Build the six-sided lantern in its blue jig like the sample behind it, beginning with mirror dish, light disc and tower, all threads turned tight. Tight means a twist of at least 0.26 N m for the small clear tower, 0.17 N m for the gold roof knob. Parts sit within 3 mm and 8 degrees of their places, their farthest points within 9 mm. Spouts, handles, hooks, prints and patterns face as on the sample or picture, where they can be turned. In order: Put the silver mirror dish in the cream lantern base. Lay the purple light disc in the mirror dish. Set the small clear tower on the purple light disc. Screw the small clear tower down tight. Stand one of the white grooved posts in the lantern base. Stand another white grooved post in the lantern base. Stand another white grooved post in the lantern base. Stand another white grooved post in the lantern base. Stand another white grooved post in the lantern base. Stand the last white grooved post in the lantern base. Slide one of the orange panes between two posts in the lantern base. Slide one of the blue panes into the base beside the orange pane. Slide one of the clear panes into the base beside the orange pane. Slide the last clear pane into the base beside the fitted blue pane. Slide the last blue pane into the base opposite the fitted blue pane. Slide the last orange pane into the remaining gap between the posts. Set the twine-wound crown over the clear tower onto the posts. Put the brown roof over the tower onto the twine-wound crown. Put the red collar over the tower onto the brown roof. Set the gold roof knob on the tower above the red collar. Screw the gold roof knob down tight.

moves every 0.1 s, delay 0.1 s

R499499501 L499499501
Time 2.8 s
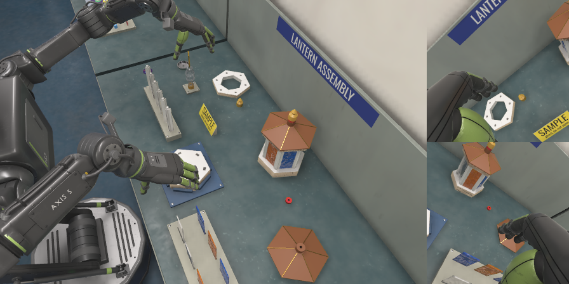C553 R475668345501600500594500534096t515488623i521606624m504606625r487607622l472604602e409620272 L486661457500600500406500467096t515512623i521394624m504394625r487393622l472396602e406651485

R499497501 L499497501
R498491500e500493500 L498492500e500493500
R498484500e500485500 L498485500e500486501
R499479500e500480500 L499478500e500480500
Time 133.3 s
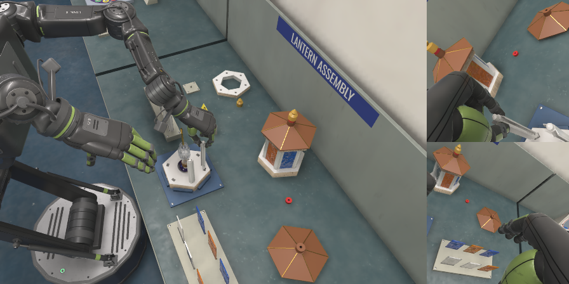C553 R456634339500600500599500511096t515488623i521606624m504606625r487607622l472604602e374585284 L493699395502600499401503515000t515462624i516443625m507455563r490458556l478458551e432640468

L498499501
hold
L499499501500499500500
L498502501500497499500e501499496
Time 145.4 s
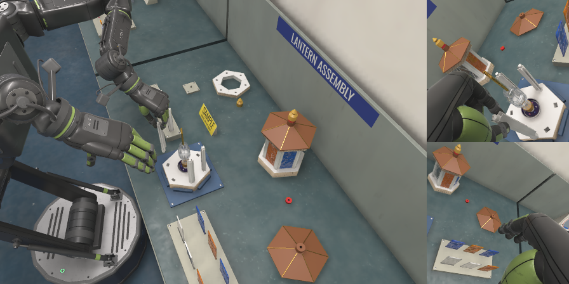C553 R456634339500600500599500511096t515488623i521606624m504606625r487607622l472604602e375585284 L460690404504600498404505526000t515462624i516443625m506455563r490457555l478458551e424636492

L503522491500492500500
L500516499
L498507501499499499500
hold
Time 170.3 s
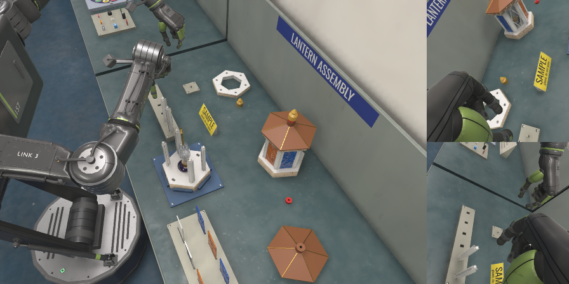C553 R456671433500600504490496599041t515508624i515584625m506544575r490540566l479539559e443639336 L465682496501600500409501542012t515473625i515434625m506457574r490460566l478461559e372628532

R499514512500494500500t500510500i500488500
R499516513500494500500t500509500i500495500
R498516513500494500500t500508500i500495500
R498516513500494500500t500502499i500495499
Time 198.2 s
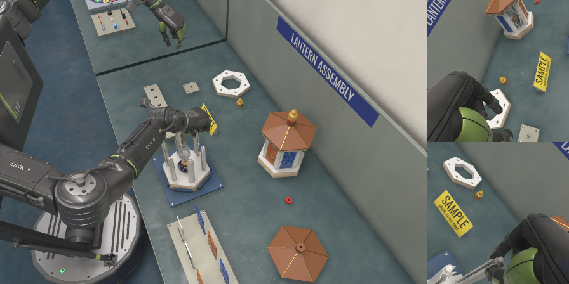C553 R488702413510599510565486575000t515535624i516554625m507545563r490543556l478542551e439641319 L465682496501600500409501542012t515473625i515434625m506457574r490460566l478461559e372628532

R499512498m500500499e500505502
R499513498e500506502
R499513498
R499511498
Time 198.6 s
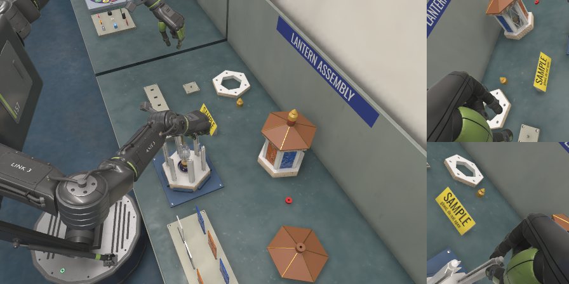C553 R488705412510599510565486575000t515536623i516554625m507545563r490543556l478542551e439642320 L465682496501600500409501542012t515473625i515434625m506457574r490460566l478461559e372628532

R499512498t506538479
hold
hold
R499506498t502521492i504478490
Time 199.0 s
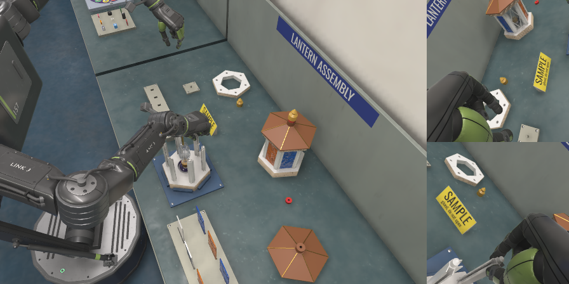C553 R488706412510599510565486575000t515536623i516554626m507545563r490543556l478542551e439642320 L465681496501600500409501542012t515473625i515434625m506457574r490460566l478461559e372628532

R499502498t501500500i500499500
R499501498t500498500i499502500
R498499498t500496500i499504500
R498493498t500491500i499510499m500500502r500499502l500499501
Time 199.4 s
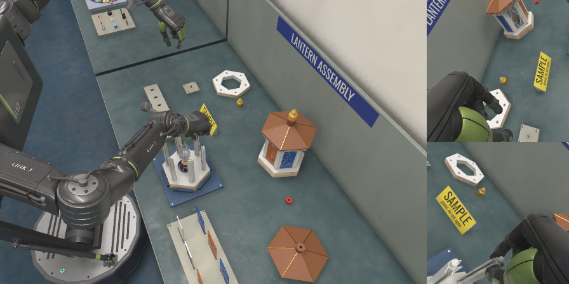C553 R488706413509599510565487575002t514534624i516556626m507545563r490543556l478542551e439642320 L465682496500600499409501542012t515473625i515434625m506457574r490460566l478461559e372628532

R499484498t501491501i499511499m500497504r500500504l500499504
R499477499t500496500i499507499m500499505r500499504l500499503
R499473499i500502500m500498505r500497504l501499505
R499465499t500502500m499500507r500498504l500500503e501478499
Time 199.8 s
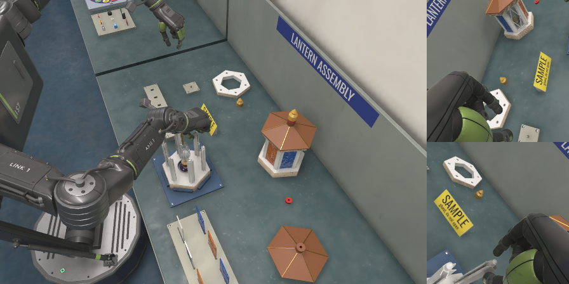C553 R487700412509599510565486575014t515526624i515567625m507543566r490542560l478540554e439640319 L465682496501600500409501542012t515473625i515434625m506457574r490460566l478461559e372628532

R499457499r500498504l500500503
R499454499i500499500m500501504r500500502
R499456499r500500502
R499466499l501500501
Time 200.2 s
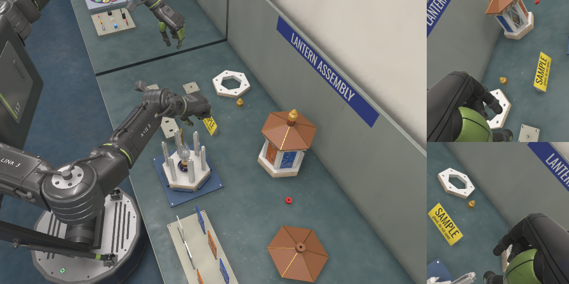C553 R487683412510599510565486575012t515528624i515567625m506543573r490540564l478540558e439630318 L465682496501600499409501542012t515473625i515434625m506457574r490460566l478461559e372628532

R499477499r500500502
R499488499l501499501
hold
hold
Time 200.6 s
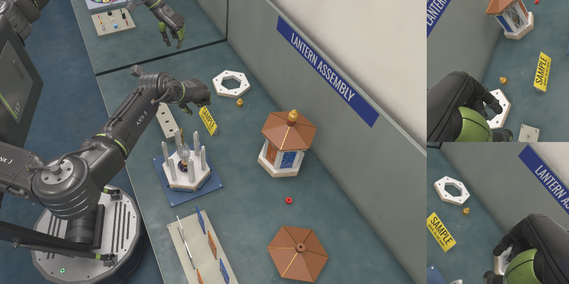C553 R487673412510599510565486575012t515528624i515566625m507543574r490540566l479540559e438625317 L465682496501600500409501542012t515473625i515434625m506457574r490460566l478461559e372628532

hold
Rt500499501i500502501m500500502
Rt500491502i500511502m499501512
Rt500477502i501524502m498512533
Rt500467499i504531499m497543546
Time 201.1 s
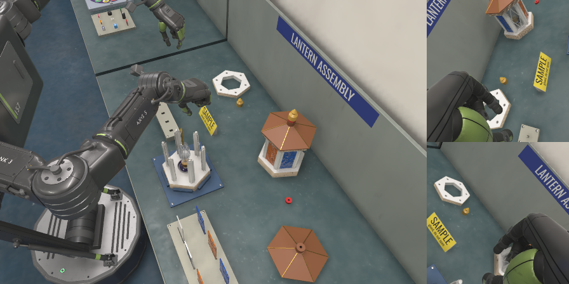C553 R487673412510599510565486575021t515522626i515574627m506543582r490540566l479539559e438625317 L465682496501600500409501542012t515473625i515434625m506457574r490460566l478461559e372628532

Rt500470497i508526497m498557536
Ri507515497m502548516
Rm503525502
Rm502509499
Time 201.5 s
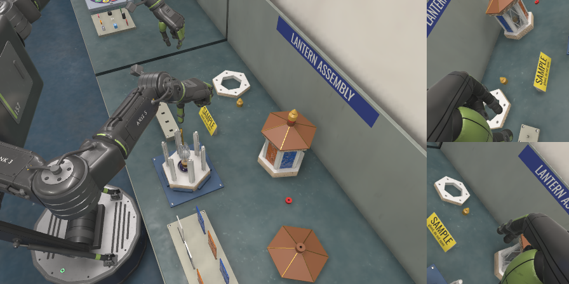C553 R487673412509599510565486575096t515489623i523605625m505601626r490540566l479539559e438625317 L465682496501600500409501542012t515473625i515434625m506457574r490460566l478461559e372628532

hold
R500498495500501500500t500511501i500488501m500489499
R501498488500502500500t500516501m500488500
R502500480500503500500t500514501i500488500m500488500e495498488
